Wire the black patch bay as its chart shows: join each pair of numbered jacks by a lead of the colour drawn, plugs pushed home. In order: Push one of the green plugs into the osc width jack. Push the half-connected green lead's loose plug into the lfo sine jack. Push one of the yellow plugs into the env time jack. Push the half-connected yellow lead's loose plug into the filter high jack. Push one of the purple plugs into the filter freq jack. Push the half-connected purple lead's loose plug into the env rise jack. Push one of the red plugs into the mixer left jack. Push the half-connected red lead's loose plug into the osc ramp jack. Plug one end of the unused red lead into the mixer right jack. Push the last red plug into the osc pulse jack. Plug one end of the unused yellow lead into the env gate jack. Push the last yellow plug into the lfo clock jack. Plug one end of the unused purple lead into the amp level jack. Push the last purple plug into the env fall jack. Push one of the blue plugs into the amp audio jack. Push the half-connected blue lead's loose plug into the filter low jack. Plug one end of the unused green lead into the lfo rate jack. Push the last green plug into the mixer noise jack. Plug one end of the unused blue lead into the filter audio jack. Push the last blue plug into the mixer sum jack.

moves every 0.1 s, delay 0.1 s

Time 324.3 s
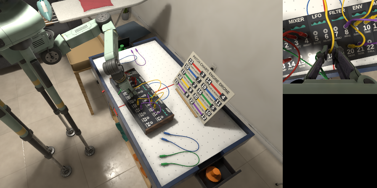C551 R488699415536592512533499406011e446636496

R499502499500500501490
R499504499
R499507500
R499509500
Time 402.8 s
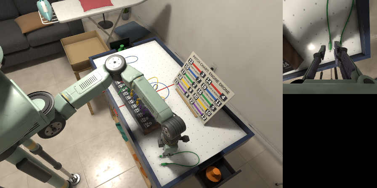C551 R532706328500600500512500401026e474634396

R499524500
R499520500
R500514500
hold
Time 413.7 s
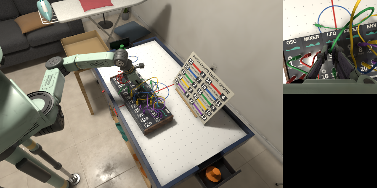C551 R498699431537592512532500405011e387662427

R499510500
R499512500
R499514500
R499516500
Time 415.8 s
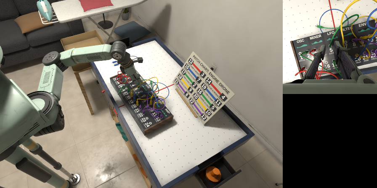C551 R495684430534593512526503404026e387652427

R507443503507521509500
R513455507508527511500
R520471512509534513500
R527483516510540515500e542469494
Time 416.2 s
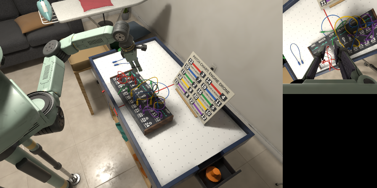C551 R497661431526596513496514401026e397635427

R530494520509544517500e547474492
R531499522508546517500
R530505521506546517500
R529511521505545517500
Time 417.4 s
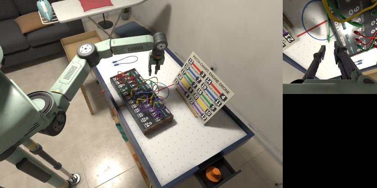C551 R519691447491599514400491496026e436639424

R500527499
R500516500500501500500
R499507500
hold
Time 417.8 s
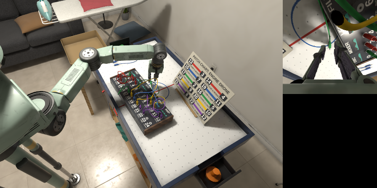C551 R519704447490598514401489502026e436645424

hold
hold
R500507502495498500500
R500514504491497500500
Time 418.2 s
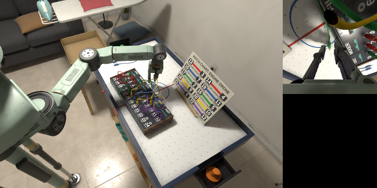C551 R519704447490598514401489502026e436645424

R499522505490497500500
R498524503492498500500
R498520502495498500500
R499513501
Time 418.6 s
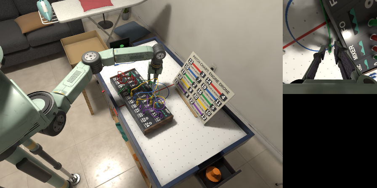C551 R519712449489599501401489499026e438651424

R500506500
hold
hold
R500500500500500500482
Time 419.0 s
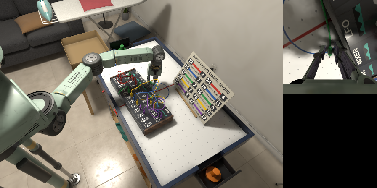C551 R518716449489599500401489498026e438653424

hold
hold
hold
hold
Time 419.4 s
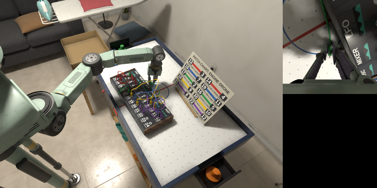C551 R518716449489599500401489498012e438653424

hold
R499500500500500500496
hold
R500500500
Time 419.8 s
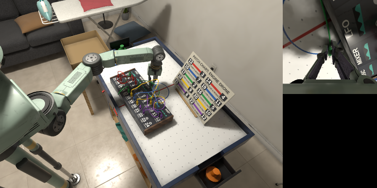C551 R518716449489599500401489498011e438653424

hold
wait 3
R500492500500500499500
R500482500501499498500
R499466500501495496500
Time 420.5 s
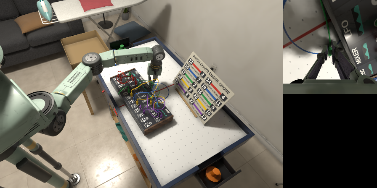C551 R518714449490600500400490498011e438653424

R499455500501489493500e487484505
R500441500501481488500
R499434500501474484500
R499429500499468480500
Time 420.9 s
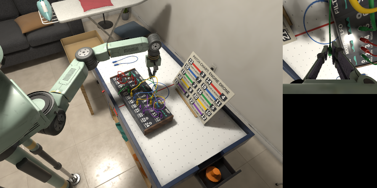C551 R518693449503600501402503478011e431646426

R498429500497464477500
R494437498494464477500
R488448495491466478500
R477461489488467480500e448505502
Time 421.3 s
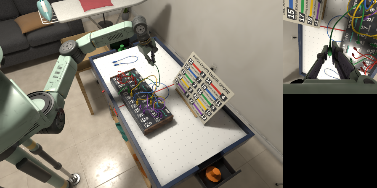C551 R517668448529596505425526439011e415637428

R464474483486467482500e441513500
R451488476484467484500e430521495
R444499472482469485500e426529489
R448512473482473486500
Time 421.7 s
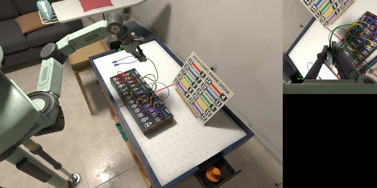C551 R500656440553584509476525406011e390641427

R455522477483476487500
R469538484487482488500
R482551490490488490500
R494559495494493491500
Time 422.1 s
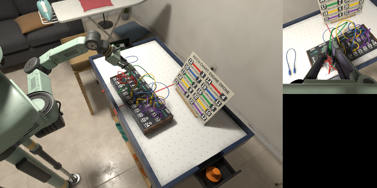C551 R484667431565575511510506401011e365658419

R501560499497496493500
R503554500499498495500
R503543500499499497500
R501528500
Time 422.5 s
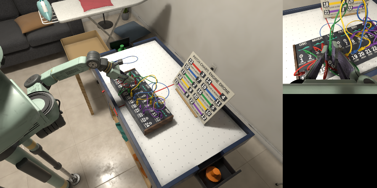C551 R484690431572569512516500401011e358680410

R501516500
R500507500
hold
hold
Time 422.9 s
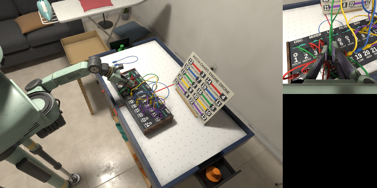C551 R484696431572568512516500401011e357685407

hold
hold
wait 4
R500504501
R497507500
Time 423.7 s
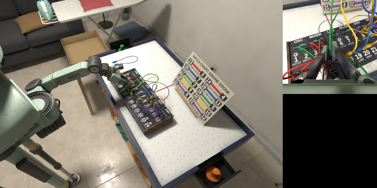C551 R484696431572568512516500401011e357685407

R486506498
R474502496
R468500495
R469500495500501500500
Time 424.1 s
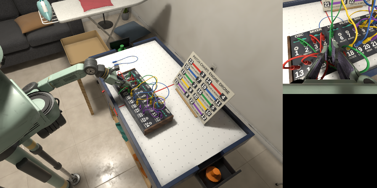C551 R479698430572568512516500401011e352687402

R480500497
R495499500
R513498502
R526497504
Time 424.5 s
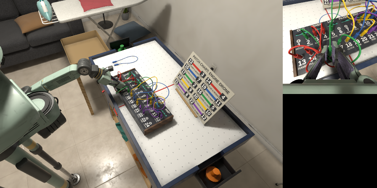C551 R471697429572568511515500401011e346688396

R533496505
R532496505e527498524
R520497503
R507498501
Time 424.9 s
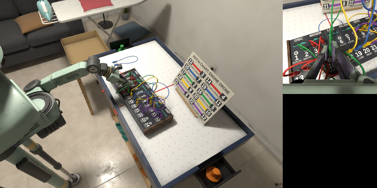C551 R484696431572569511515500401011e355686406

hold
hold
hold
hold
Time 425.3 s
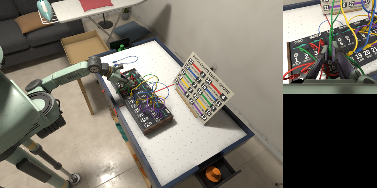C551 R484696431572568511515500401011e357686407

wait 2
R499505500500499500500
R498509499
R494507498
R490503498
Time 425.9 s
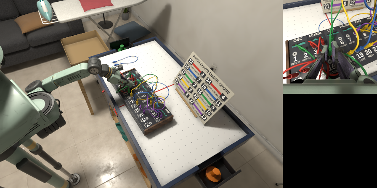C551 R484698431572568512516500401011e356687406

R491503499
R495505499
R497505499
R496505500
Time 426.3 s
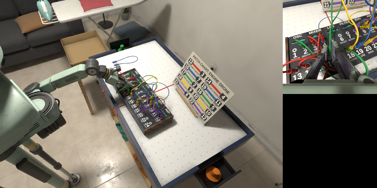C551 R481699430573568512516500401011e354688403

R495505500498500506500
R495505500497500511500
R494504499497500515500
R494504499498500515500
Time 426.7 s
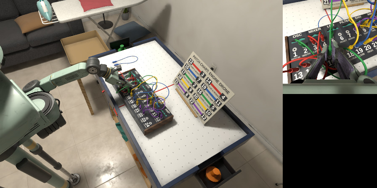C551 R480699430568572511516500401011e354686405

R496503499498500514504
R497503500497499514500
R496502500498500514500
R496501500498500514500
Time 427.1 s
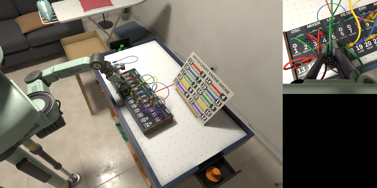C551 R479699430554584509516500401011e359675413

R497501500498500514500
R497500500498499513500
R497500499499500509500
hold
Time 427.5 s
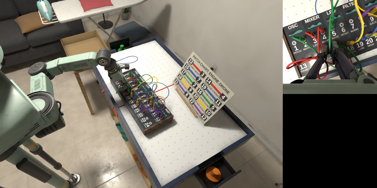C551 R478699430539592506516500401011e366665419

hold
R498502500499500501490
R499504500
R499507500
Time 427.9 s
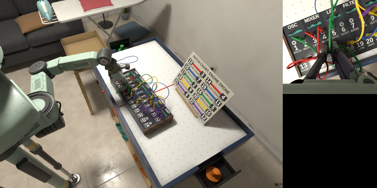C551 R478699430539592506516500401011e367664420

R499509500
R499510500
R499512500
R499514500
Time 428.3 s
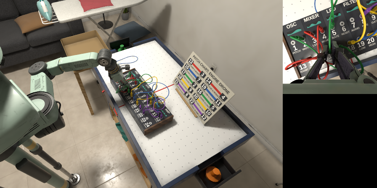C551 R478700430539592506516500401010e367665419

R499516500
R499516499
hold
hold
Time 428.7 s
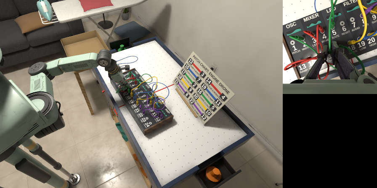C551 R478701430539592506516500401010e367666419

hold
hold
hold
R499505500
R499498500
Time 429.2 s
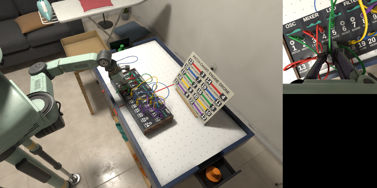C551 R478701430539592506516500401010e367666419

R499495499
R499493499
hold
hold
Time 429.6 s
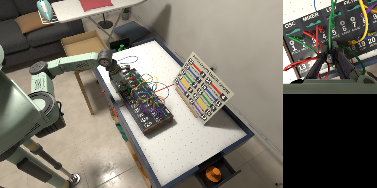C551 R478701430538592506516500401010e367665420

R498496499
R498500499
R498506499
R499512499
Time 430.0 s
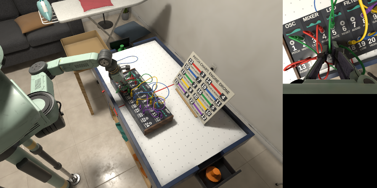C551 R478701430538592506516500401010e367665419

R499513499
R499513499
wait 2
R499507499
R499502499499500502510
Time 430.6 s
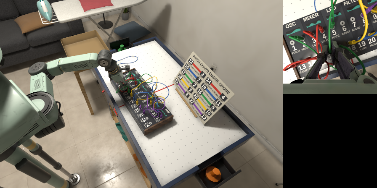C551 R478701430539592506516500401010e367665419

R499501499
hold
hold
hold
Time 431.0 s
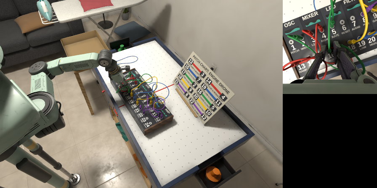C551 R478701429538593506516500401020e367665419

hold
R498496500
R496491500
R494482500
R494473499500500500505
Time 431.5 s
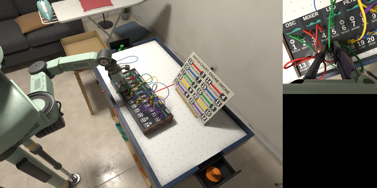C551 R478700430537593506516500401021e367664419

R494460499500499501500e500479502
R494449499e506474504
R496439500500499502500
R498437503499499502500
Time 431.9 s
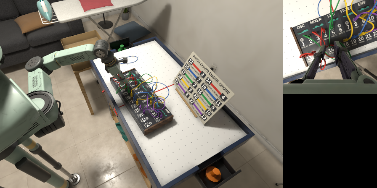C551 R475684429537593506517500401026e367656420

R497441513498498503500
R494453525498497505500
R490471540498496506500
R487483554497496507500
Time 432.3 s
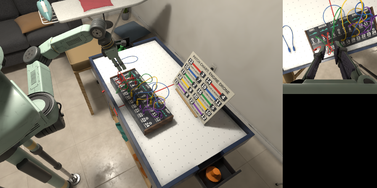C551 R473661434532595505520499402025e372641421

R484494564497495509500e514473500
R482498570498494510500e519473501
R481500570499493509500e524481503
R481502570499493509500
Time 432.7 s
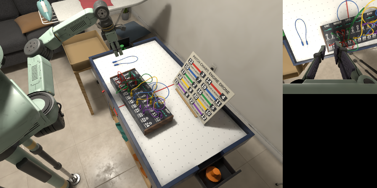C551 R467656459520598502526497404025e378630422

R482506569499494509500
R484511563500495509500
R486524551500495508500
R490537536501496506500
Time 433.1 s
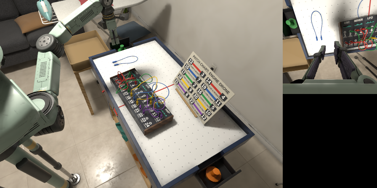C551 R459658486508600500535497406025e395627425

R494554523501497505500
R498566513501498504500
R500569506
R500565503501499501500
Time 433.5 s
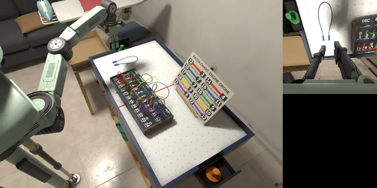C551 R456677497501600500539499408025e401635428

R500555502501499501500
R501542501
R500527501
R500517500
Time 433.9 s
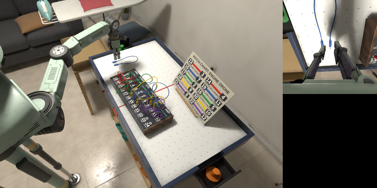C551 R457700498500600500540500408025e398646429

R500507500
hold
hold
hold
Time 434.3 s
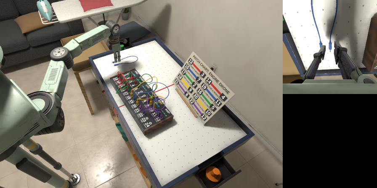C551 R456705498500600501540501408025e398648429

R500507500
R500514500
R500522499499500500500
R500523499
R500520499
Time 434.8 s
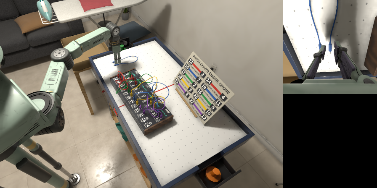C551 R456710498500600500540500408025e398651429

R499514500
R500507500
R500502500
hold
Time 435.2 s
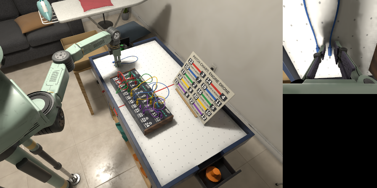C551 R456716498500600500540500408025e397654429

R500500500500500500482
hold
hold
hold
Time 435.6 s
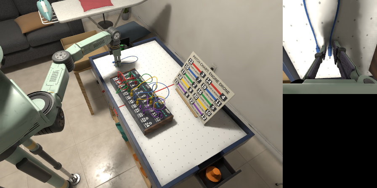C551 R456716498500600500540500408017e398654429

hold
hold
hold
R500499500500500500497
R500499500500500500497
